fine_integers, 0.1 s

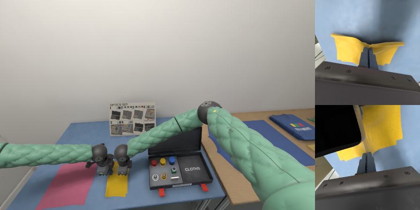R 535 222 58, 0 7 -100, 100 2 0, 2. L 531 315 58, 0 -10 -99, 100 2 0, 2. Base. Camera 153 9 835, 83 2 -55, 2 -100 0
53474,22153,5832,-21642,-22050,-801,197,53056,31486,5812,21424,21961,-1135,206,0,0,0

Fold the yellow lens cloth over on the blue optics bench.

53406,22144,6230,-21639,-22058,-778,0,53098,31488,6256,21430,21962,-1143,519,0,3,0
